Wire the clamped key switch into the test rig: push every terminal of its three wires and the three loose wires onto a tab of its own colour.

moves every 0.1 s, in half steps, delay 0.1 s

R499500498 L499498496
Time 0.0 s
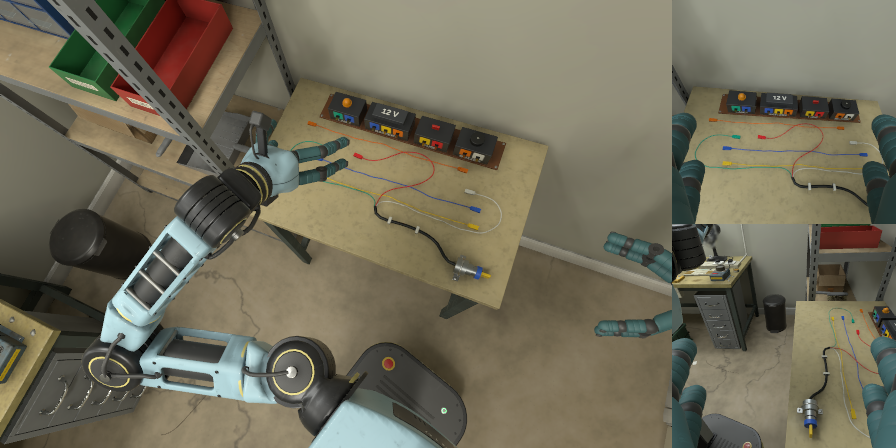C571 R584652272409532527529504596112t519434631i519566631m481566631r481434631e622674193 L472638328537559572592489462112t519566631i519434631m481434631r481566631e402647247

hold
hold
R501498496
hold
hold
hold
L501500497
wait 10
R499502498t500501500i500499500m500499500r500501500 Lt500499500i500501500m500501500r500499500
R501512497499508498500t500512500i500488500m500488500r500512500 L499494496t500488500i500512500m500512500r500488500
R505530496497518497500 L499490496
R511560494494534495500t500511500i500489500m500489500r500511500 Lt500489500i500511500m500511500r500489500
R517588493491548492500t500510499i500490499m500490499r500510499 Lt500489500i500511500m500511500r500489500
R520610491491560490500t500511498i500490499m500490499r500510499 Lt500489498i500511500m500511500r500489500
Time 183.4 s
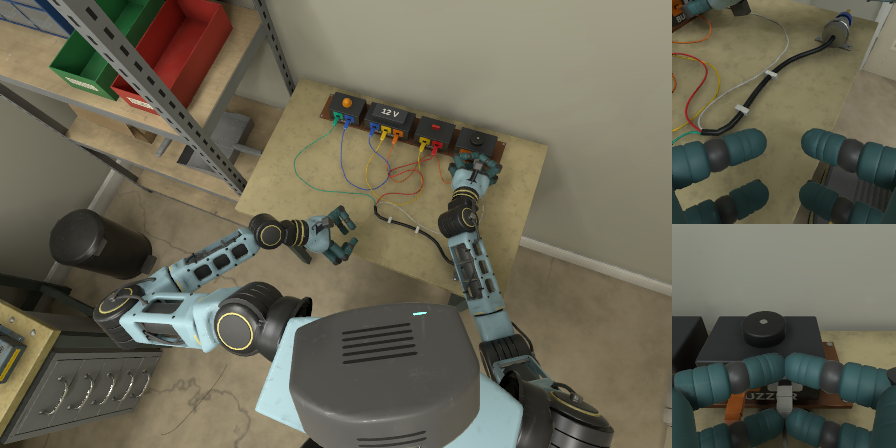C571 R563733366535531588593500463000t519494608i519507608m481509606r481492606e563718245 L485724314582557509510501401018t519517609i519483609m481483609r481517609e383673264

R501502491
R499502490
R499502490
R500502494
hold
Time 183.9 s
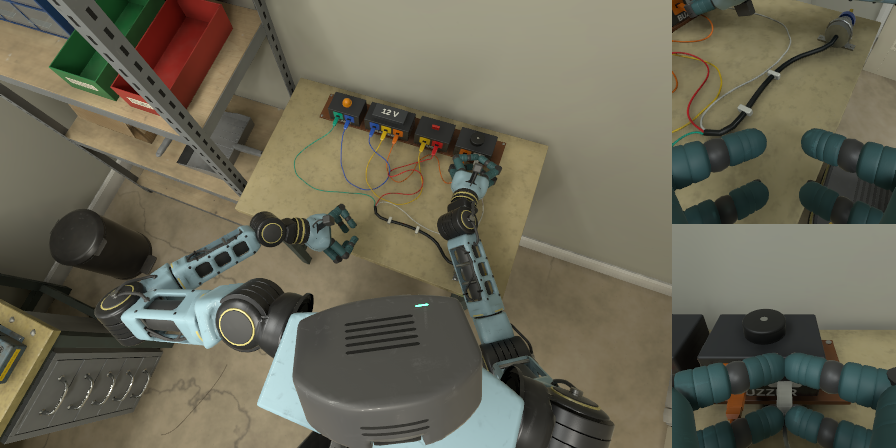C571 R563733365535531588593500463000t519494608i519507608m481508609r481492609e563719243 L485725315582557508510500401018t519517609i519483609m481483609r481517609e383673264

hold
Rm500498499
R502500499t500497500i500502500m500502499r500498499
Rt500489501i500510501m500510500r500490500
R501498497t500485501i500515501m500514501r500486501
R500492492492500502500t500486501i500514501m500513501r500487501
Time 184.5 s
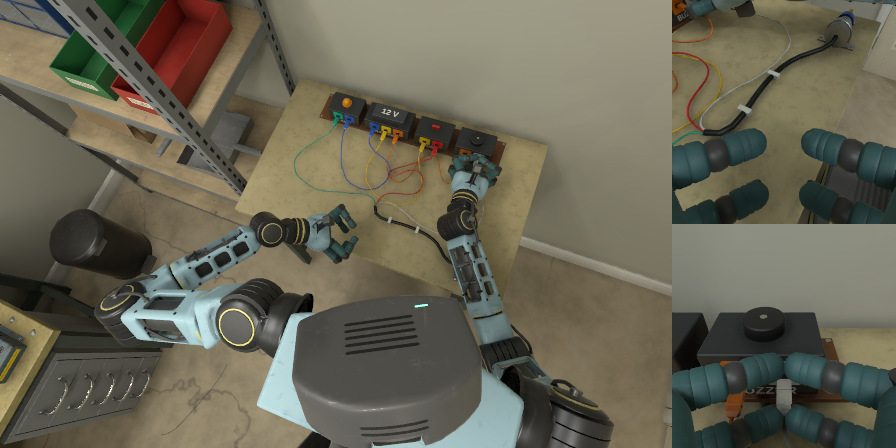C571 R563733365535531588593500463002t519491609i519509609m481510608r481490608e563719242 L485725315582557508510500401018t519517609i519483609m481483609r481517609e383673264

R497484482483502507500t500492500i500509500e505498503
R490470469467502515500
R483458453455500518500
R473446433455498518500
R465440415465498515500
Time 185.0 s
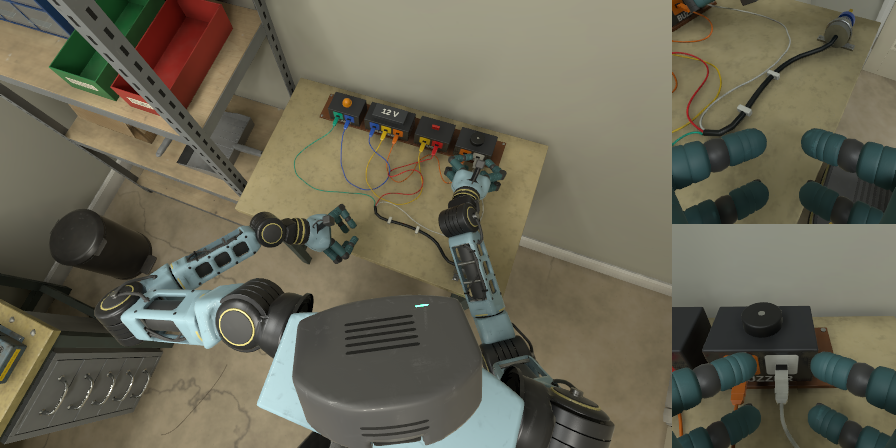C571 R562730361534545582592500462029t519477609i519523609m481523609r481478609e563719243 L485725315582557508510500401018t519517609i519483609m481483609r481517609e383673264

R459438404478500509500e481508472
R461440401
R467450416
R478462436498500501500
R486478462
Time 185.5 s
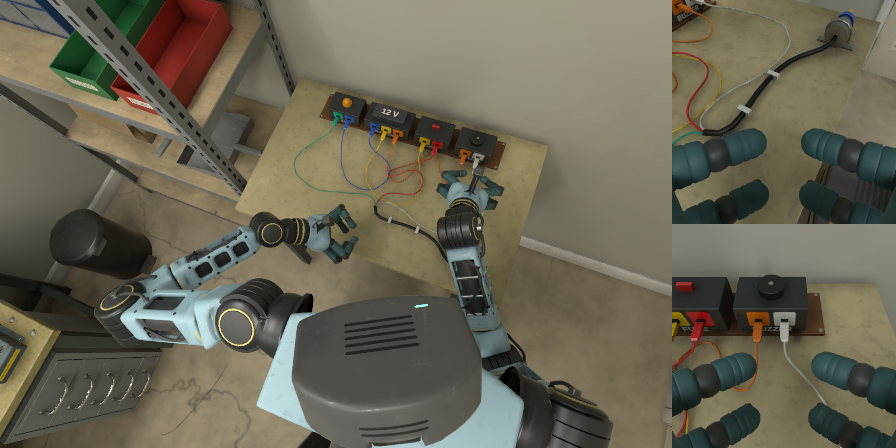C571 R554718343530560574593500463029t519477609i519523609m481523609r481477609e559720238 L485725315582557508510500400018t519517609i519483609m481483609r481517609e383672264

hold
hold
hold
hold
hold
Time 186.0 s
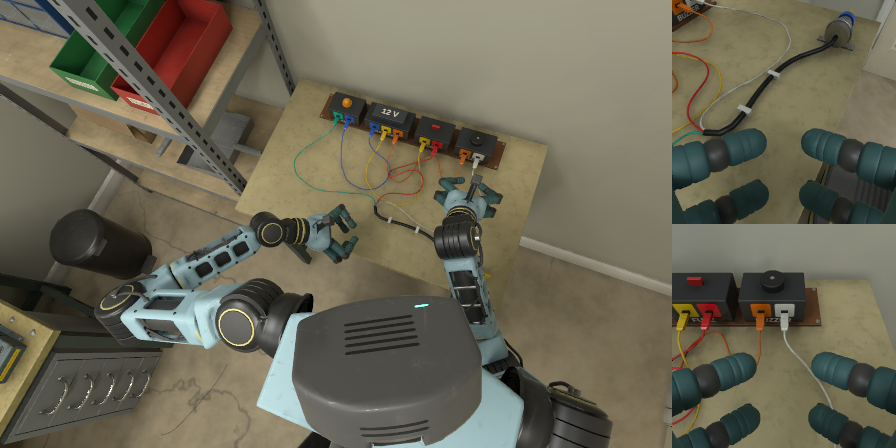C571 R552716339530560574593500463029t519477609i519523609m481523609r481477609e558721236 L485725315582557508510500401018t519517609i519483609m481483609r481517609e383672264

hold
hold
hold
hold
hold
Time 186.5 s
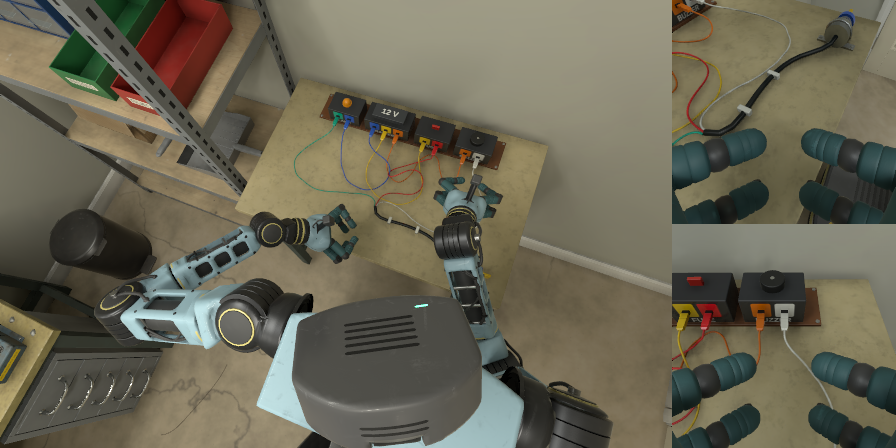C571 R552716339530560574593500463029t519477609i519523609m481523609r481477609e558721236 L485725315582557508510500401018t519517609i519483609m481483609r481517609e383672264

done
